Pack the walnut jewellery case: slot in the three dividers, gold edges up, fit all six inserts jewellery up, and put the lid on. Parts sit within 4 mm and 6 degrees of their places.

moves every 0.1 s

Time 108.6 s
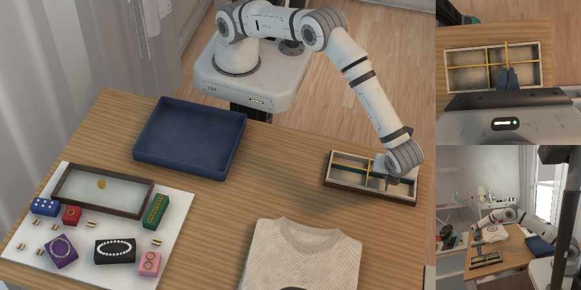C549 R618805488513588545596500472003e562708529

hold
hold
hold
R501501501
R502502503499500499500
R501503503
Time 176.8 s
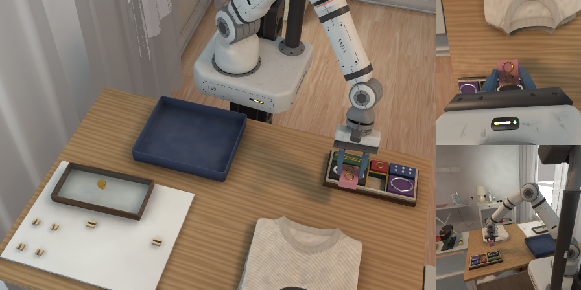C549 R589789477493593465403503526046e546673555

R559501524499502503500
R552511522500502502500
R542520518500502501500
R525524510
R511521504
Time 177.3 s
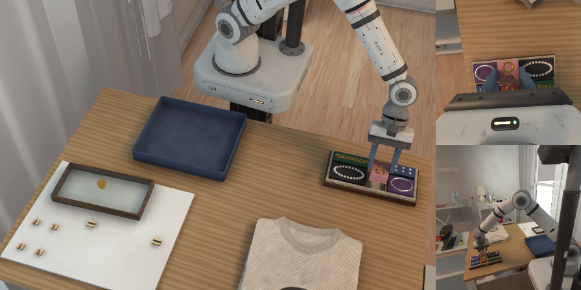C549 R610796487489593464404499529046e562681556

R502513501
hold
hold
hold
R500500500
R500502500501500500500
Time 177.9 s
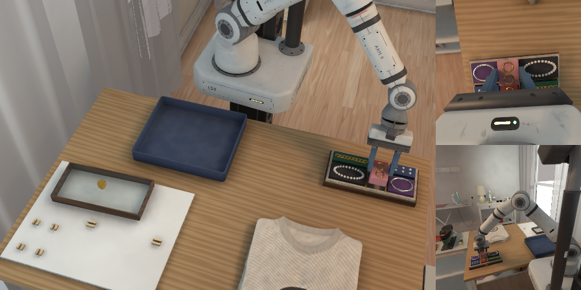C549 R610799487489593465404500529046e563683555

R500504499502500500500
R500505499502500499500
R500505499502500499500
R500504500503500499500
R500504499503500499500
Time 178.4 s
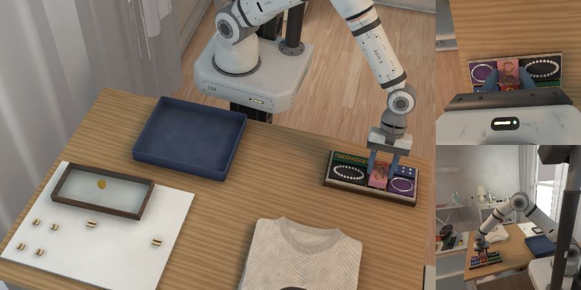C549 R610802487490594468404500529046e563684553

R499504499
R499505500
R500504500
hold
R500502500499500501500
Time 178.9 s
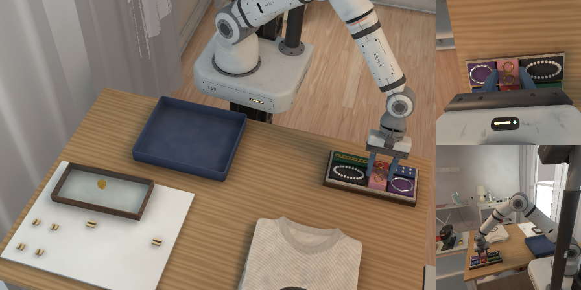C549 R610804486491595470404500529046e564685552

R500503501497500501500
R501504501496500501500
R501503501496500501500
R500504501
R500504501
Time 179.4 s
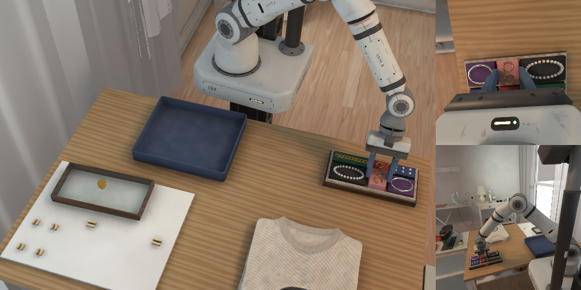C549 R610806487489593465404500529046e565686553

hold
hold
R500500500
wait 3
R500500500500500500510
R500500500500500500506
hold
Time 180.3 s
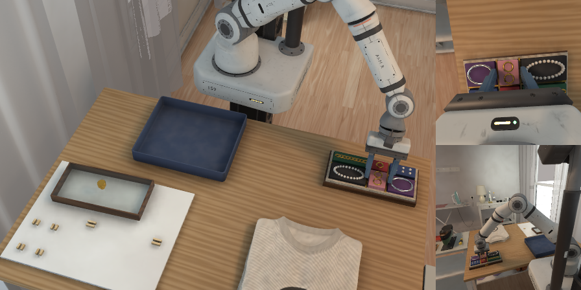C549 R610807487489593465404500529056e566687553

hold
hold
hold
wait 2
R500488505
R498477509
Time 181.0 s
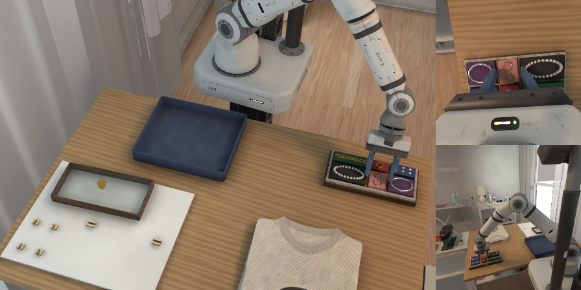C549 R610803488489593465404500529052e565686553

R482469511500500499500
R463470510500501499491
R447477506501502497500
R439487503502502496500
R436495500502501495500
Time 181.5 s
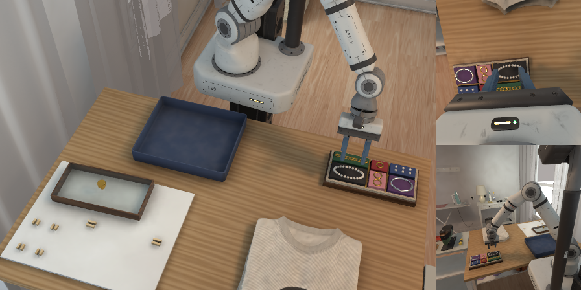C549 R587792491493594466405504531043e549672560

R435498499502501495500
R435499499502501495500
R435500498502502495500
R435500497501502496500
R435500497501502497500
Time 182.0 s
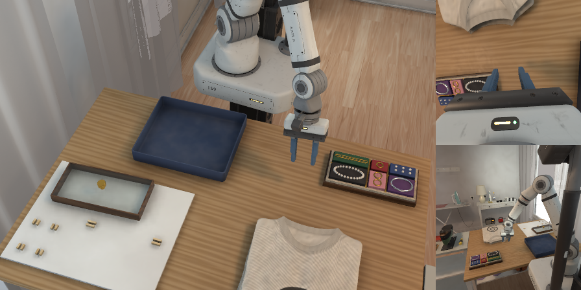C549 R556792489501595468406512533043e529664563

R435500497
R435500497500502500500
R434500497500503501500
R433500497500503503500
R433500497500502504500
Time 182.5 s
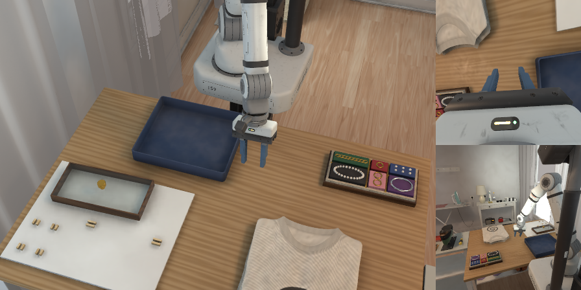C549 R522792487501595468408513537043e515662564

R433500497501503505500
R432499497501503505500
R432500496500503506500
R432500496500503506500
R433499496500503505500
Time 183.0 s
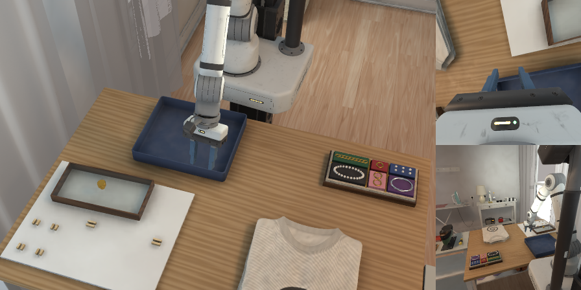C549 R483792485491595469409505542043e503663562

R433499497500503504500
R433499496500503504500
R433500496501502504500
R433500496501502503500
R433501496500503502500
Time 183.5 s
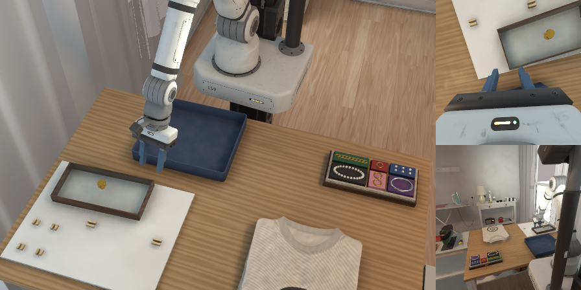C549 R451792483485594470411500545043e489667558

R434501496
R438503496500502500500
R445504496500502500500
R459504497
R473503499500501501500
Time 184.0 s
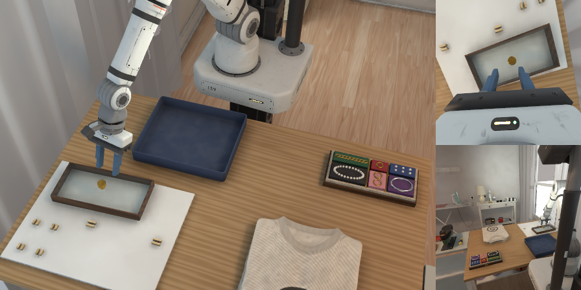C549 R422793481484594470412501548043e474675554

R487502500
R496501500
hold
hold
R498511494500500500494
R495522489
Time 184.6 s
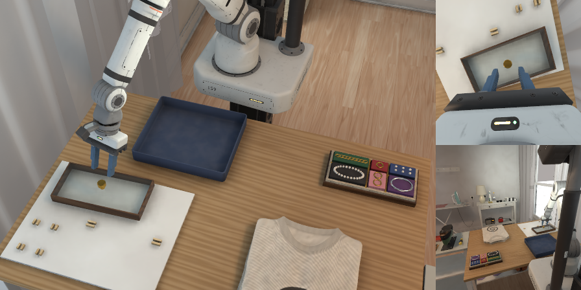C549 R418795480483594470413500549043e471677553

R494527488
R496523491
R498514495
R499506498500500500477
hold
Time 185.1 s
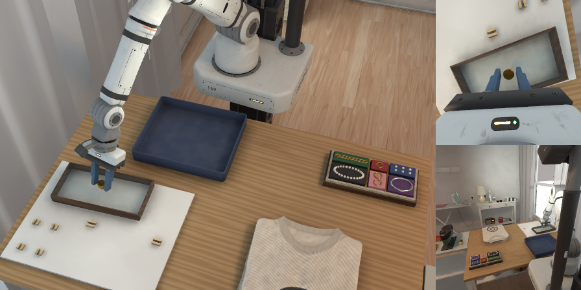C549 R416805476483594470413500549029e467684547

hold
hold
R500497500
R501487500
R504474501
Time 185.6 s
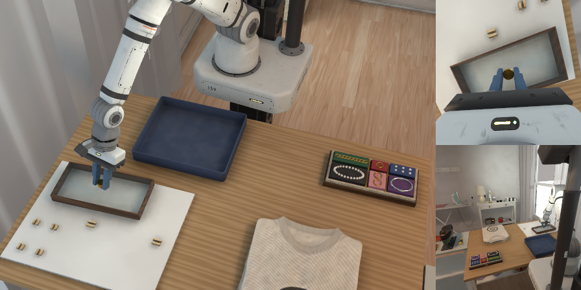C549 R416804476483594470413500549023e467683547

R517462502
R532459503
R550472504
R562489505500501500500
R567499505
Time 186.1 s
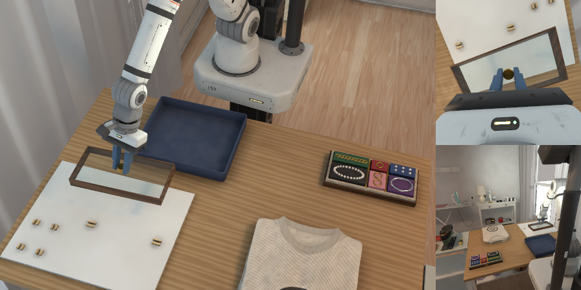C549 R435789478483594470413500550023e482671555

R568500505
R568500505
R568500505
R568500505
R567500505
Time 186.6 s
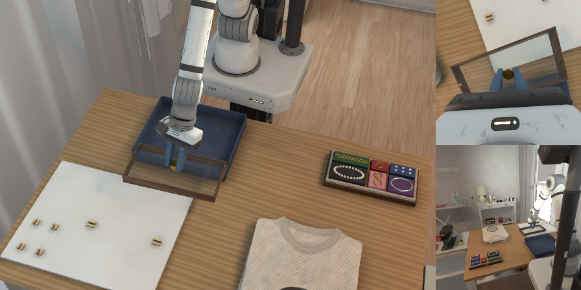C549 R471789481482594471413499550023e499664560

R567500505500501499500
R568500504
R568500504
R568500505
R568500505
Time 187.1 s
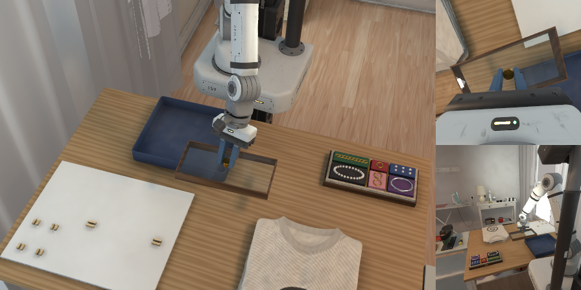C549 R503789484482594471414499551023e513662563

R568500504499500500500
R568500504
R569500504500501499500
R569500504
R568500504
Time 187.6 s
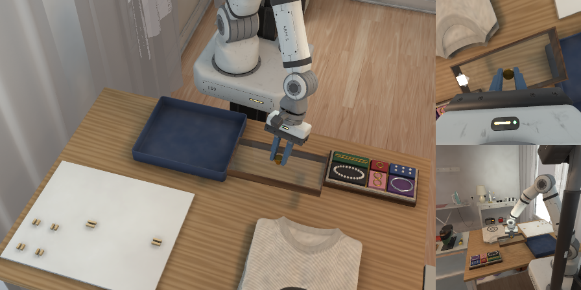C549 R542789487482594471414499552023e528664563

R568500504
R568500505
R569500504
R569499504
R568499504500501499500
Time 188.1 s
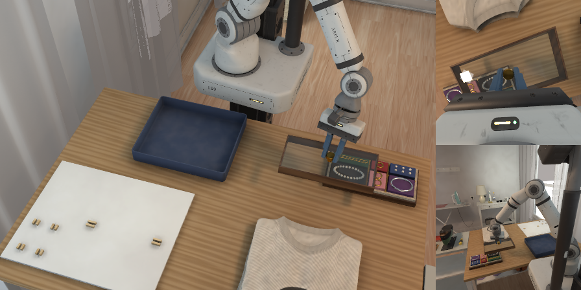C549 R578789490481594471414499552023e544670561

R567500504
R562505504
R554511504
R535516502
R517517501
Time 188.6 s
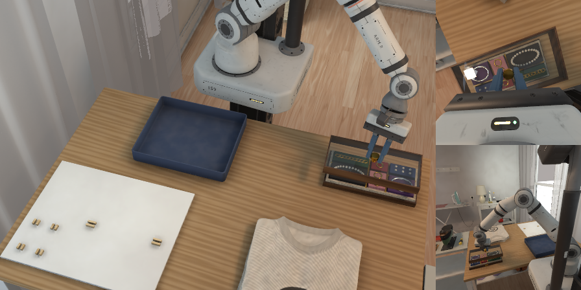C549 R606792493481594471415499552023e561680558

R505511500
R501504500
hold
hold
R500500500499500501500
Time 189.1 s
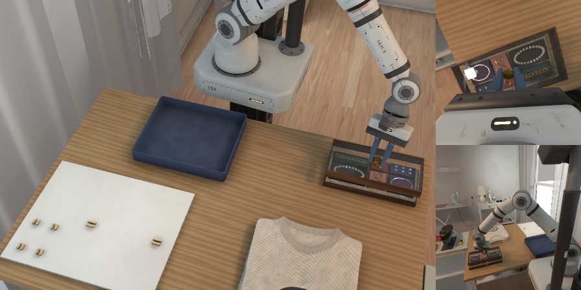C549 R608796493482594471415500552023e563681557

R501502501498500502500
R502504501498500502500
R502504501498500502500
R501504501
R501505501499500501500
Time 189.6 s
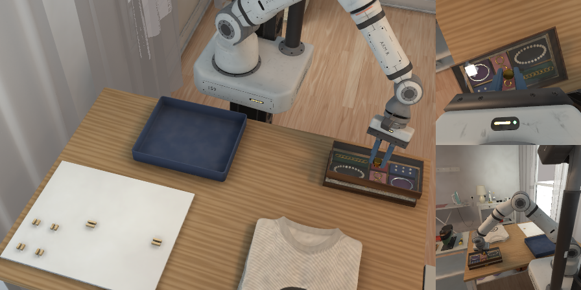C549 R609799493479592468415499552023e565683557

R500505501499500501500
R498503500499500501500
R496501499
R497501499
R498502499501500499500
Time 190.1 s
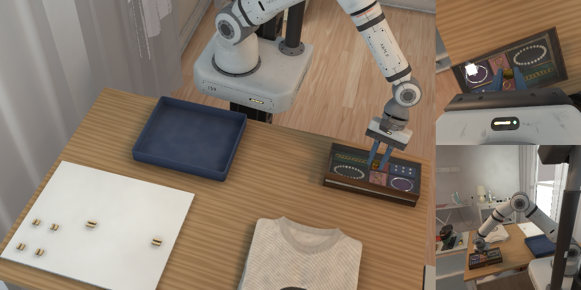C549 R608800493478592467415498552023e566684557

R499504499502500498500
R499505499503500497500
R500505500
R500504500501500499500
R500502500501500499500
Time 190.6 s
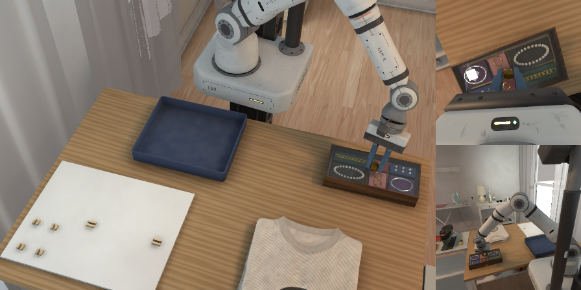C549 R608802493481594470415499552023e565684555

R500500500
hold
hold
R500500500500500500511
hold
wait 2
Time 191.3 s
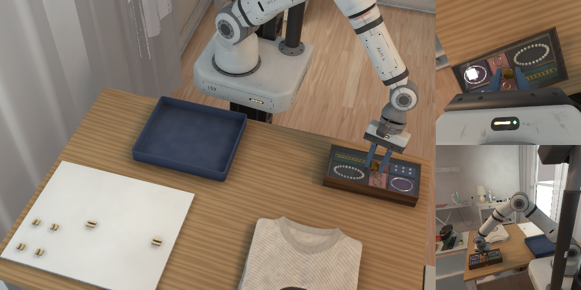C549 R608803493481594471415499552033e565684555

hold
hold
R501492502
R504479507
R507464511
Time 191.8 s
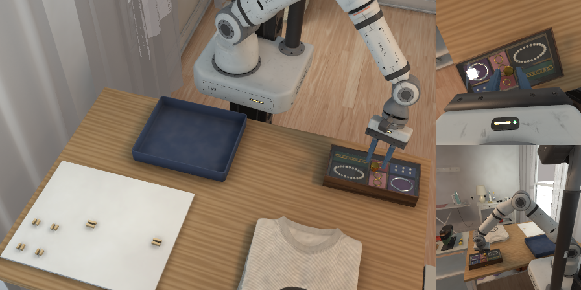C549 R608799494482594471415499552034e564682557

R509454515
R509455514
R507463511
R504477507
hold
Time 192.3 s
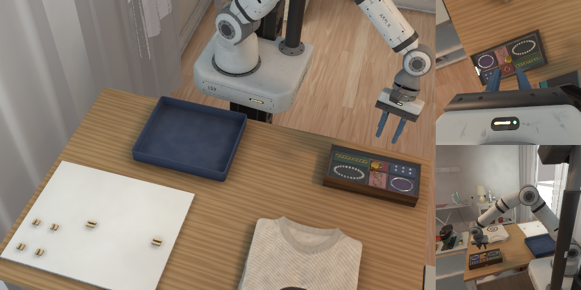C549 R612779500482594471415500552034e559674565

R500498501
hold
hold
hold
hold
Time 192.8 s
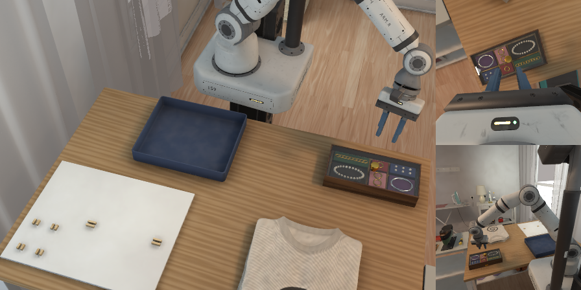C549 R612779500481594471415499552034e559674566

hold
hold
hold
hold
hold
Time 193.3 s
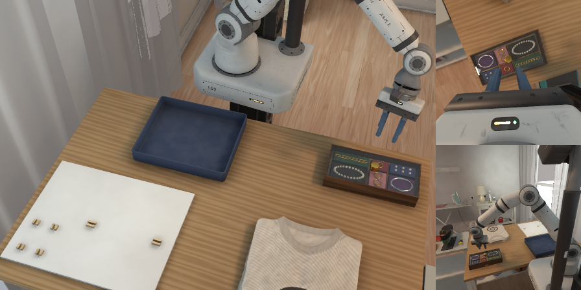C549 R612779500481594471415499552034e559674566

done
